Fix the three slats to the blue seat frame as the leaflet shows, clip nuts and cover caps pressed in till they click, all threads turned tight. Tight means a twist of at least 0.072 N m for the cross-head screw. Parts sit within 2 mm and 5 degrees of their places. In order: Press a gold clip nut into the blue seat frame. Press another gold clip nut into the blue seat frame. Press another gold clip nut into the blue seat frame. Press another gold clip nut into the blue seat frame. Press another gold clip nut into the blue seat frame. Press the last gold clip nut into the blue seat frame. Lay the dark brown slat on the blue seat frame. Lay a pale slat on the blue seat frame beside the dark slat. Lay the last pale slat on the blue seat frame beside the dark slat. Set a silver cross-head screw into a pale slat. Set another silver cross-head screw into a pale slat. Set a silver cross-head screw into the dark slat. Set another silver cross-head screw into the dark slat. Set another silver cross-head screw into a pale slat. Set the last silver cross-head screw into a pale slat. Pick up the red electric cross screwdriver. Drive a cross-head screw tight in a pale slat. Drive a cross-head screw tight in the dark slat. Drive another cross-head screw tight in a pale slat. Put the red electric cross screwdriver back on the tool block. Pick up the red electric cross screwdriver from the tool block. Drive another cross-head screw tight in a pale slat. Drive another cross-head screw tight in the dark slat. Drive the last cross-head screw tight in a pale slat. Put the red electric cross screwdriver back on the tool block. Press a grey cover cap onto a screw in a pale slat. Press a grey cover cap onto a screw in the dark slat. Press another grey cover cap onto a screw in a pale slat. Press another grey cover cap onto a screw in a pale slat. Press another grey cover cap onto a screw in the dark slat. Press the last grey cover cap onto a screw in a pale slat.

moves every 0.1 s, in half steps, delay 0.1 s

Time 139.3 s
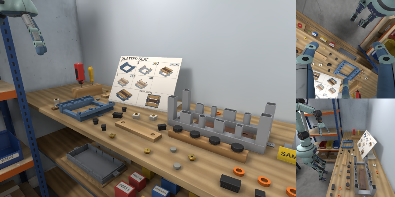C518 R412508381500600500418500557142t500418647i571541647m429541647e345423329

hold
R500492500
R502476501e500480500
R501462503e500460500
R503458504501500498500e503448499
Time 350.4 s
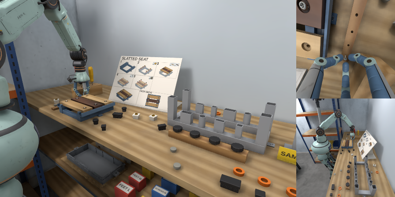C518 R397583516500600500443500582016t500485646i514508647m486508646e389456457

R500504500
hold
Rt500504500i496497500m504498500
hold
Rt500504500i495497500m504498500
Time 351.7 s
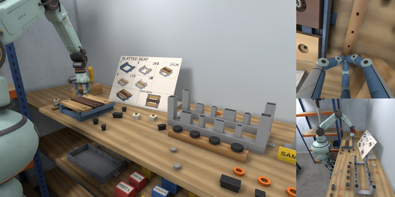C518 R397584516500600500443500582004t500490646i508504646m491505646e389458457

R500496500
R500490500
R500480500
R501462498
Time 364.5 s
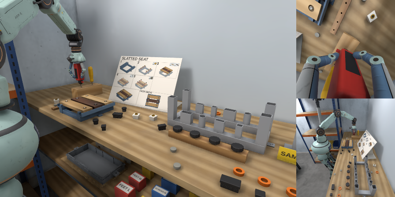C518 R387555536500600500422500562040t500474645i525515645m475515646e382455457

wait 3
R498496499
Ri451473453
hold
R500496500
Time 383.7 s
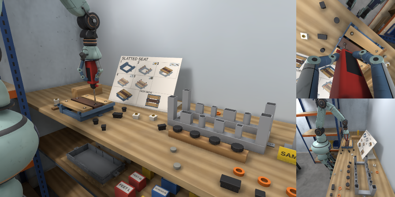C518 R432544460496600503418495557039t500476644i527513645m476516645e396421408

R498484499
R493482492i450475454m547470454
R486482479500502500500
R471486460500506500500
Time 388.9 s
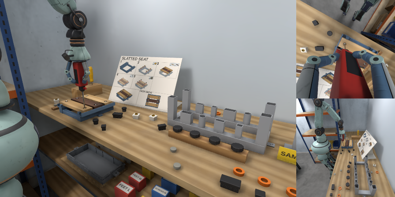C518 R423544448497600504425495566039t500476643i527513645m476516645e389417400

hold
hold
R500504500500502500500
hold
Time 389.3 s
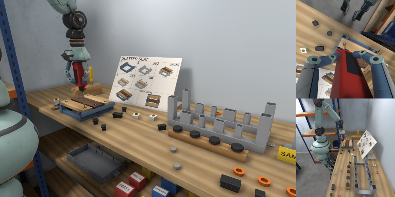C518 R423544448497600504426495567039t500476643i527513645m476516645e389417400

hold
hold
hold
R500502500500502500500
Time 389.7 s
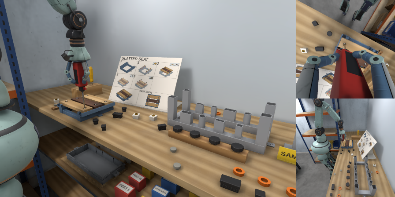C518 R423544448497600504427495568039t500476643i527512645m476516645e389417400

hold
R500504500i450475454m546470454
R501504498500502500500
R500498500500500500500
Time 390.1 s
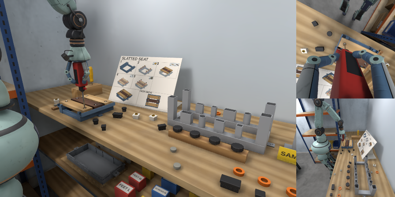C518 R423544448497600504427495568039t500476643i527512645m477516645e389417400

hold
hold
hold
hold
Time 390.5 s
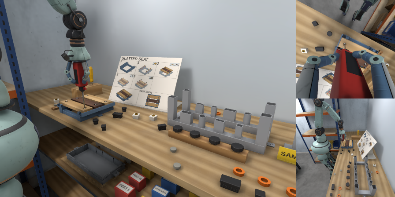C518 R423544448497600504427495568039t500476643i527512645m476516645e389417400

hold
R500500500
R500502500i449476454m546469454
R500504500500502500500
hold
R500498500500500500500
hold
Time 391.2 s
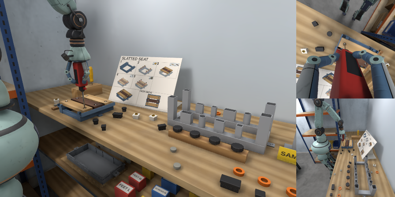C518 R423544448497600504427495568039t500476643i526513645m476515645e389417400

hold
hold
hold
R500498500500498500500
R500500500500488500500
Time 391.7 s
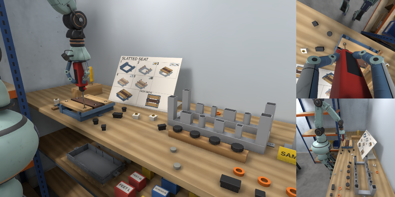C518 R423544448497600503426495568039t500476643i526513645m475515645e389417400

R500500500500478500500
R500500500500482500500i451474455m549472454
hold
Ri454471455m551477453
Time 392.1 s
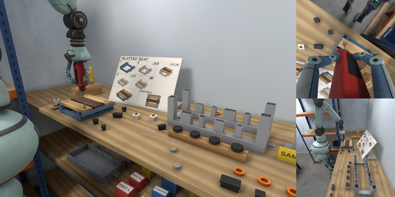C518 R423544448496600503419495559038t500476643i523516645m472510645e389417400

hold
R500498500i455470455m552478453
R500496500
R500492500
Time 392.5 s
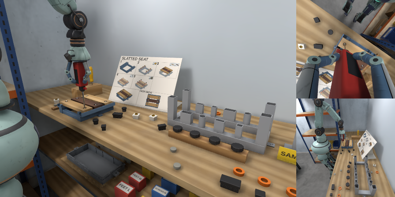C518 R423544448496600503419495559038t500476643i524515645m474512645e389417400

R500488500
R499484502i454471455m551478454
R488482510
R472482520
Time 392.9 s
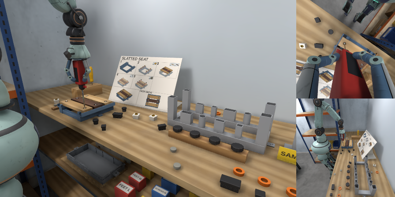C518 R422541449496600503419495559038t500476643i526513645m475513645e387416398

R450488537500504500500
R431492552500506500500t500536475i450476454
R422494561502506501500t500534476i446483454m543469456
R419496562502506501500t500532477i444488455m539464456
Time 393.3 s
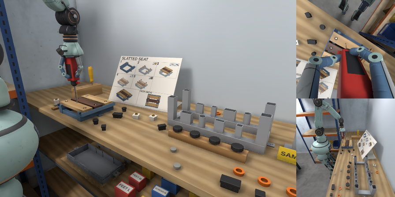C518 R408540459497600503421496562036t500481642i531501643m484522644e385416400

R417496561
R420496560501504503500i444489455m539463455
R434496550501506503500
R453498535t500532478i443490455m539463454
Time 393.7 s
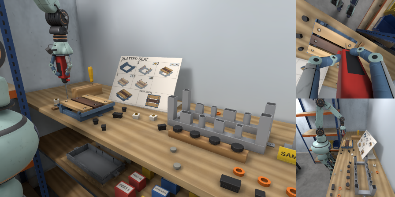C518 R392539472497600503424496565035t500480642i530503644m483520644e383418406

R475498519
Ri443491455m540463454
hold
Rt501532478i443490454m542464452
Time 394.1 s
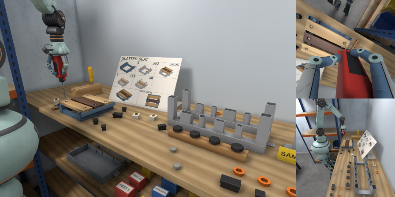C518 R389539474497600504424495565034t500481642i527508644m477514645e382418408

R500500500502502501500
R505508498504510502500t501528481i453476455m553483453
R508516497503518504500t500518487i466459455m551502465
R506520496503518504500t500516489i468454453m550505466
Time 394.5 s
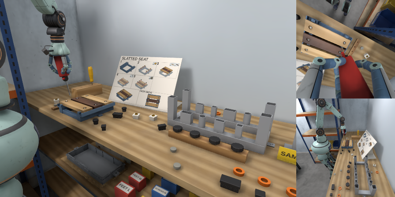C518 R390541474495600506429493570028t500493637i507530642m476489638e383418408

R503520499504510502500i469453451m551507465
R503518499502504501500i469452449m552508465
R501512498t499517487i469451447m553510464
R500506500t499517487i470450448m553511464
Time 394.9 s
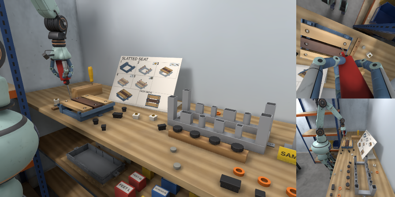C518 R391545474495600507433491573028t500491638i508530642m476489639e383419410

Rt499517487i471449448
R500504500t498517487i472448447m553511465
Rt498517487
Rt498517487m552512466
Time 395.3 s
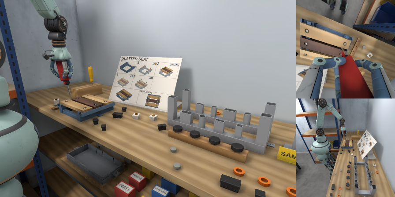C518 R391545474495600507433491573028t500492638i508530642m476489639e383419410

Rt498518486
R500506500t498518487
Rt497517487
Rt497517487
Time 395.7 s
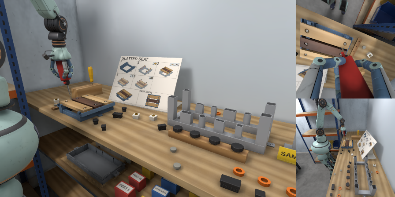C518 R391545474495600507433491573028t500492638i508530642m476489639e383419410

Rt497517486i472447447m553511465
Rt497517487i472447448
Rt497517487
R500508500t497517487
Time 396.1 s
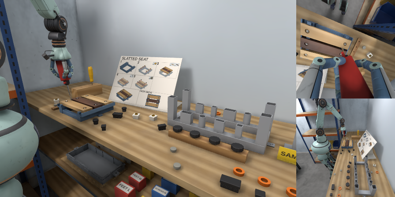C518 R391545474495600507433492573028t500492638i508530642m476488638e383419411

Rt497517487i472447449m553511464
R499504502t497517487
R499500502t496517487i473447449
Rt496517487
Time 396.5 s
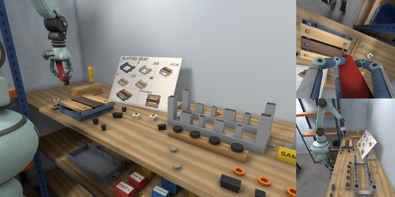C518 R391545474495600507433492573028t500492638i508529642m476488639e383419410

R500500500t496517487m553511463
Rt496517487i473447450
Rt496517487
Rt496517487
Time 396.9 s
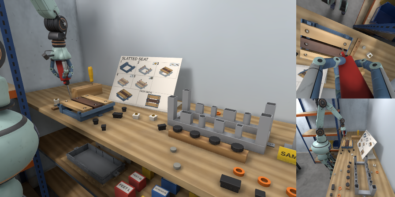C518 R391545474495600507433491573028t500492638i508529642m476488639e383419410

Rt496517487
R500502500t496517487
R500504500500502500500t496517487
Rt496517487
Rt496517487
Rt496517487
Rt496517487
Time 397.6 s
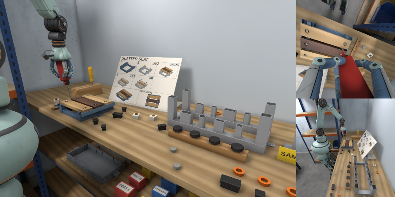C518 R391545474495600507433491574028t500492638i508529642m476489638e383419410

R500502500500502500500t496517487
Rt496517487
R500504500t496517487
R500504500499502502500t496517487
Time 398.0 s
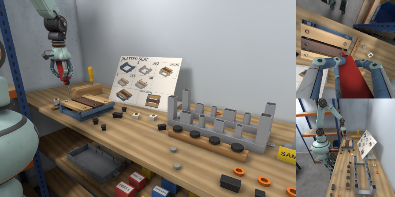C518 R391545474496600507434492574028t500492638i508529642m476489639e383419410

Rt496517487
Rt496517487
Rt496517487
R500504500500502500500t496517487
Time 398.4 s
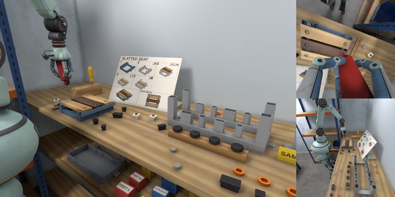C518 R391545474495600507434491575028t500492638i508529642m476488638e383419410

Rt496517487
R499502502t496517487
Rt496517487
R500504500500502500500t496517487
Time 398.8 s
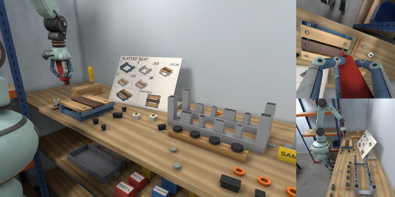C518 R391545474495600507435492576028t500492638i508529642m476488639e383419410

Rt496517487
Rt496517487
R500504500499502502500t496517487
Rt496517487
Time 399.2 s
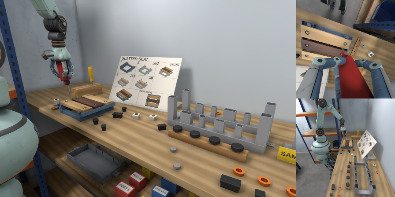C518 R391545474496600507436492576028t500492638i508529642m476488638e383419410

R500502500t496517487
Rt496517487
Rt496517487
R498504499500502500500t496517487
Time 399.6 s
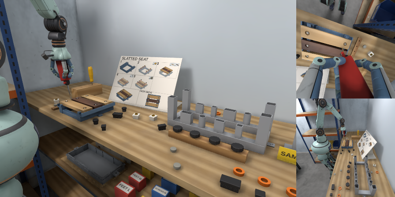C518 R391545474495600507436492577028t500492638i508529642m476488639e383419410

Rt496517487
Rt496517487
R500502500499502502500t496517487
Rt496517487
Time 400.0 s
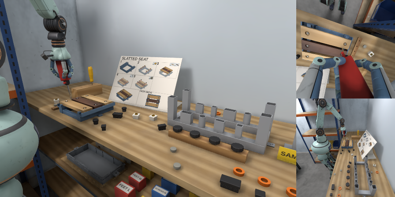C518 R391545474496600507437492577028t500492638i508529642m476488638e383419410

R499504502t496518487
Rt496517487
R500504500500502500500t496517487
Rt496517487
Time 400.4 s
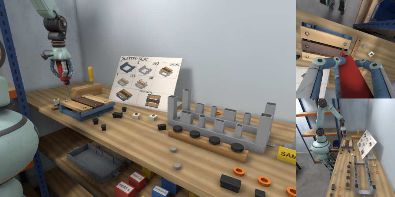C518 R391545474496600507438492578028t500492638i508529642m476489638e383419410

R500502500t496517487
Rt496517487
R500504500502502501500t496518487
Rt496518487
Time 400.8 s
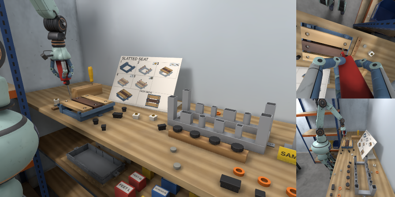C518 R391545474496600507438492578028t500492638i508529642m476489639e383419410

R500502500499502502500t496517487
Rt496517487
R499504502t496517487
R500504500500502500500t496518487
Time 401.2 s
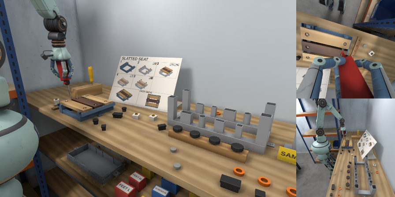C518 R391545474496600507439491579028t500492638i508529642m476489638e383419410

Rt496518487
Rt496517487
R500502500t496517487
R499502502500502500500t496517487
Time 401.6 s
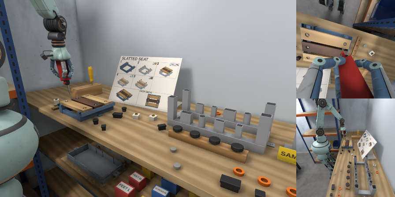C518 R391545474496600507440492579028t500492638i508529642m476489639e383419410

Rt496518487
R500504500t496518487
Rt496518487
R500504500499502502500t496517487
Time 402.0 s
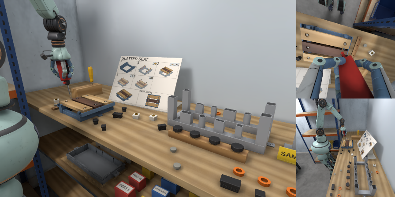C518 R391545474496600508440492580028t500492638i508530642m476489639e383419410

Rt496517487
R500502500t496517487
Rt496518487
R500504500500502500500t496518487
